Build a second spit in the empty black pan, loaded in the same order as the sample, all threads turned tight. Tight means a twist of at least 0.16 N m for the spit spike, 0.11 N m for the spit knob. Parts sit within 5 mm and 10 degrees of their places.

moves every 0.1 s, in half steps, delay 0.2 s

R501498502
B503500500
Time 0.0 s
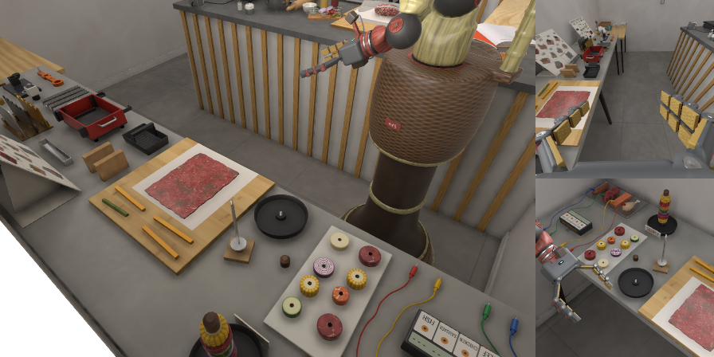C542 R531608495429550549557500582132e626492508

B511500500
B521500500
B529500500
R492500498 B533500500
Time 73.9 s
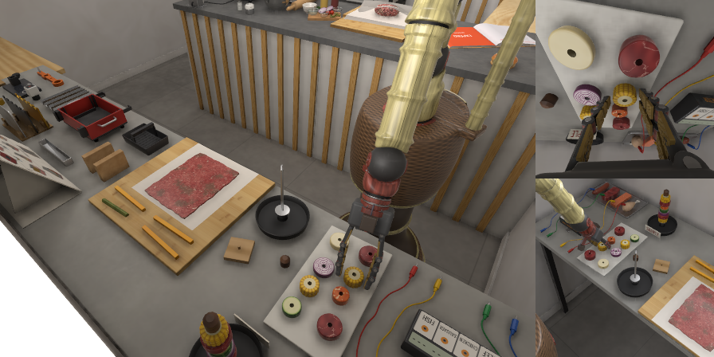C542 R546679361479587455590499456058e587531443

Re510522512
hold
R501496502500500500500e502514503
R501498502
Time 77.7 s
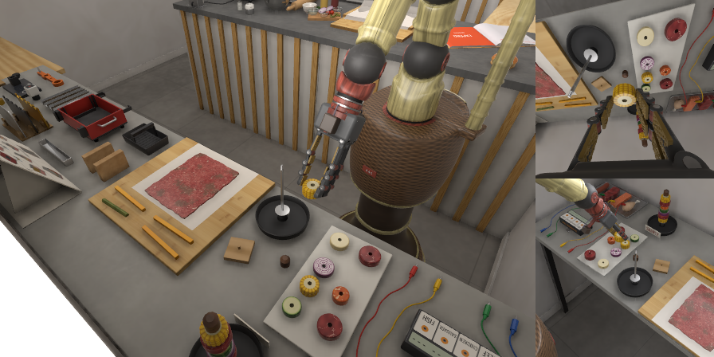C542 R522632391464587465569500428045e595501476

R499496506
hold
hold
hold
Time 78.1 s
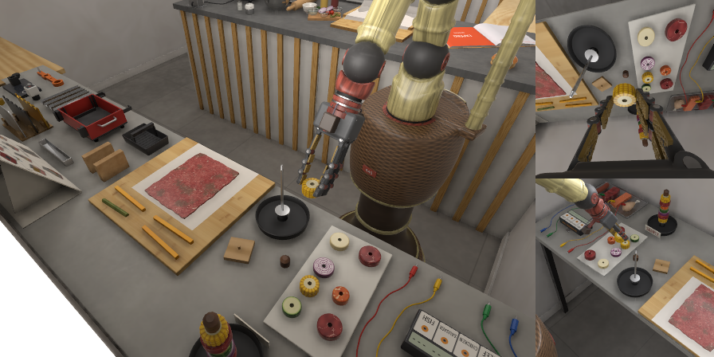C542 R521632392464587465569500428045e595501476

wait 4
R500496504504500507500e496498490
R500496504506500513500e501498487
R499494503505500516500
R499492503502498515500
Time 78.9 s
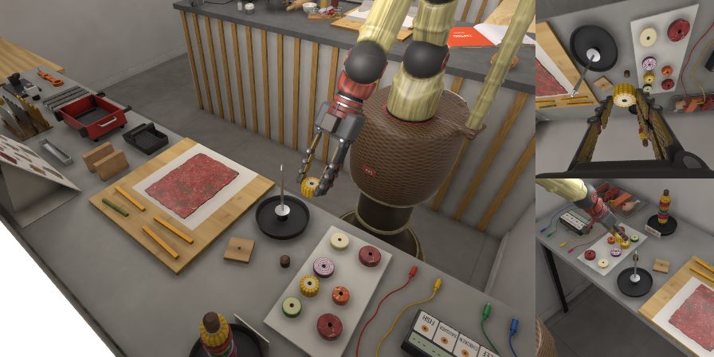C542 R521632392461586467570504428045e596501476

R499488503501498516500
R499488506498498515500
R498488504495498515500
R498488501494498513500
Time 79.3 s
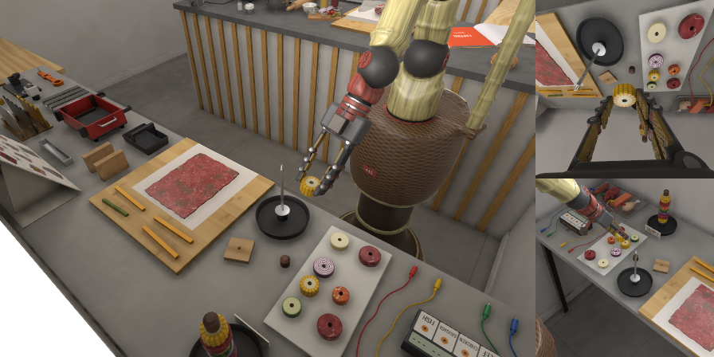C542 R521631392452582468569513429045e598501476

R500486500491496513500
R500484500489496512500
R499484503486496509500
R502482503487494506500
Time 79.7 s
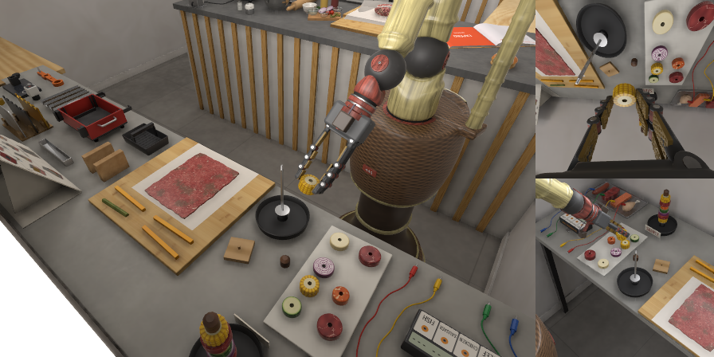C542 R521629392445575463570516430045e601504479

R501480502486494504500
R500480500484494501500
R503480501485492498500
R502478503486492497500
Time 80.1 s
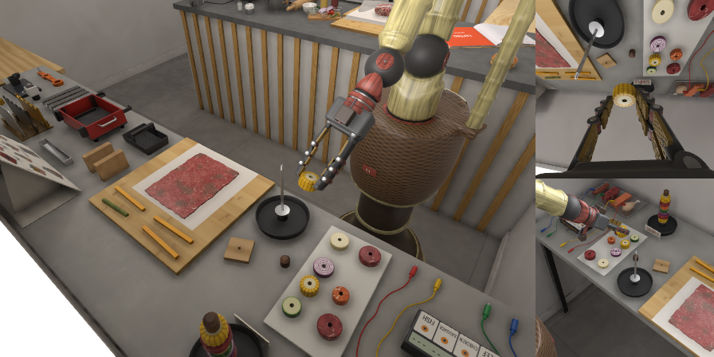C542 R521626391445568452572510431045e607512489

R503476501486494497500e514522526
R501474502488494496500
R498460508496498493500
R492436514501502494500
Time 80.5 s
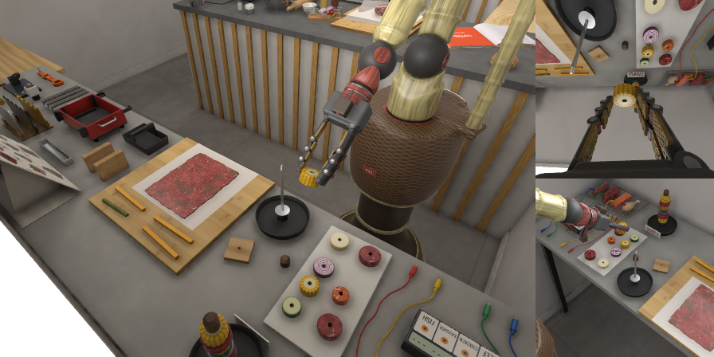C542 R521622391448565444575503434045e611516495

R487432517506504494500
R484436520507504493500e491432494
R481434526509506492500e507466512
R477420538512510493500e519482523
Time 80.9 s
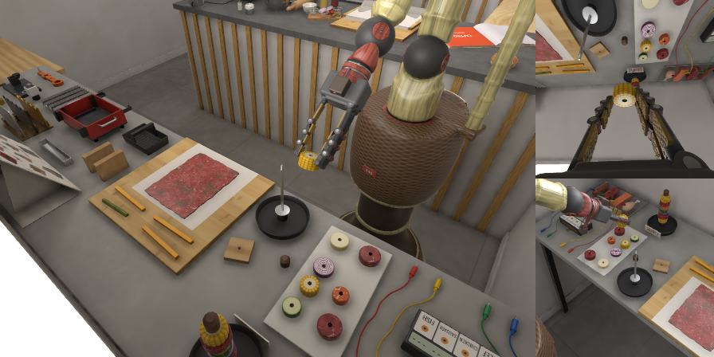C542 R520611393451567444575500434045e611505495

R466408555515514490500
R457412563517516489500
R461432551514512489500
R470456535512510490500
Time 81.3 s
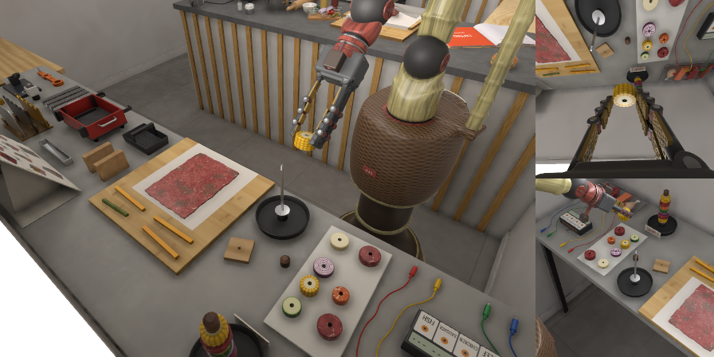C542 R515595400453574452571500430045e615500500

R470456535512510490500
R472460539511510488500
R470464542512510485500
R472472541512510485500
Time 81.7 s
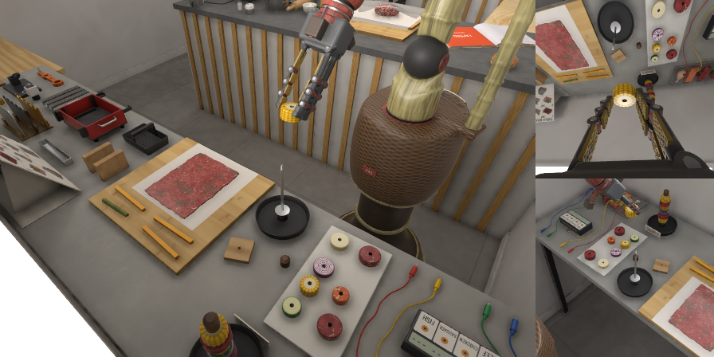C542 R509588406456581461567501426045e614499500

R481486526508506490500
hold
R502498503
hold
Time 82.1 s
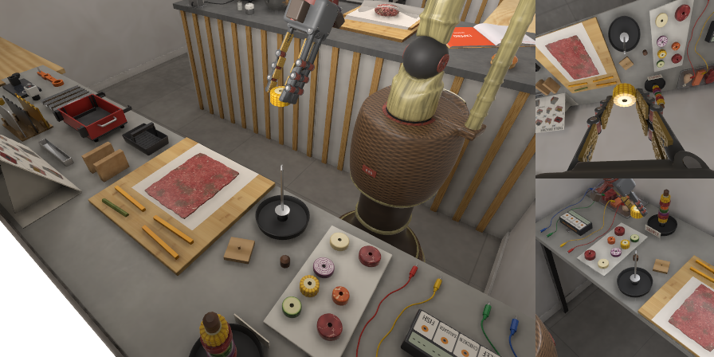C542 R504583412462587469563500422045e611498498

hold
hold
R498498501
R499500498
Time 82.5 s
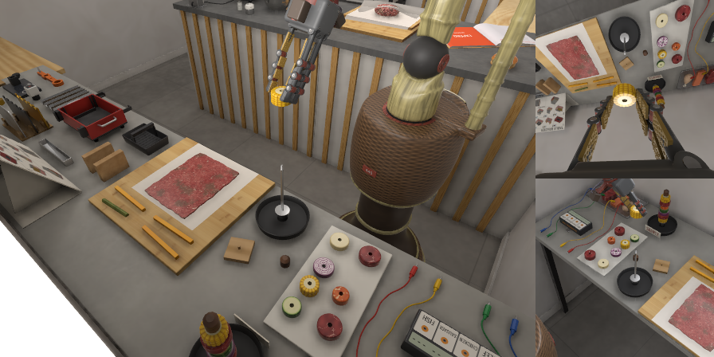C542 R505583413461587469563500422045e611498498

hold
hold
hold
hold
